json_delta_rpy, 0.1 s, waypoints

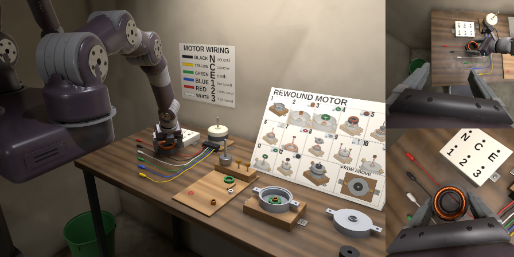R 560 67 33, 32 41 -85, 79 -62 -1, 83. L 402 257 293, 48 -12 -87, -22 -98 1, 94. Base. Camera -279 -745 571, 72 58 -37, 61 -79 -5

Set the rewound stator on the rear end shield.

{"right": {"position": {"x": -5.4, "y": -42.1, "z": 40.0}, "rotation": {"roll": -0.3, "pitch": -0.3, "yaw": -5.1}, "grip": 0.74}, "left": {"position": {"x": -0.1, "y": -0.4, "z": 0.2}, "rotation": {"roll": -0.1, "pitch": 0.0, "yaw": -0.3}}, "base": {"forward": 0.0, "left": 0.1, "turn_left": 0.0}}
